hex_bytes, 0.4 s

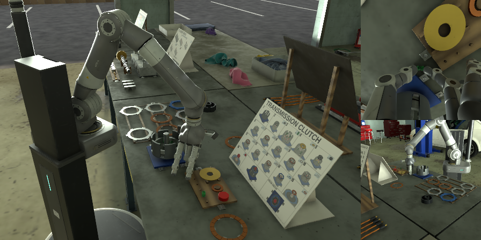R 48 726 1059, -1 100 -3, -40 -4 -91, 14, tips 0 -21 175, 30 113 167, 0 16 177, -30 113 167. Base. Camera 1601, 0 45 89, 100 0 0

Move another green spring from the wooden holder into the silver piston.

801808798800800800F828007EA8108007DE8128008318198007E580F800800800
